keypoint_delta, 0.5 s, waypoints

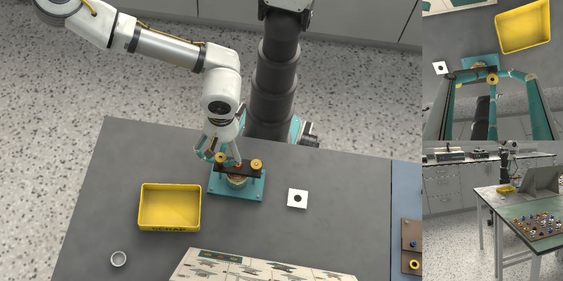R 13 1151 591, 0 100 0, -66 0 75, 24, tips 0 -19 197, 16 8 198, -16 10 198. Base. Camera 2065, -1 87 49, 100 1 0

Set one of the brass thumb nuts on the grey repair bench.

R500496501499501522503501476t500514495i479489492m521487491 B500500500
